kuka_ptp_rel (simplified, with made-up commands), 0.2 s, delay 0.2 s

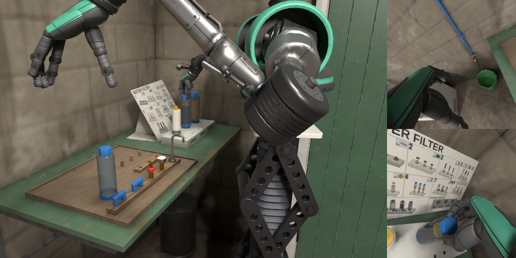R joints -7 40 42 96 22 -80 23, 337 -668 223, -1 -1 -100, 58 -81 1, 32, tips 15 23 124, 24 70 125, 6 70 126, -10 43 56, -22 42 51. L joints 21 70 16 112 71 -96 15, 418 425 462, 0 0 -100, -100 0 0, 96, tips 15 12 123, 21 -106 124, 4 -106 125, -13 -107 122, -28 -104 102. Torso joints 434. Base. Camera 174 944 542, 7 -95 -30, -100 -8 1

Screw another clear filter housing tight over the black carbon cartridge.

R: PTP_REL {A1 7.98, A2 -0.39, A3 -5.47, A4 -5.24, A5 -9.88, A6 -8.84, A7 14.58}
R: GRIP(16.9)
R: SET_thumb({thumb_x 0.2, thumb_y -4.6, thumb_z 1.8})
R: SET_index({index_x 0.4, index_y 2.6, index_z 1.1})
R: SET_middle({middle_x 0.2, middle_y 3.1, middle_z 1.4})
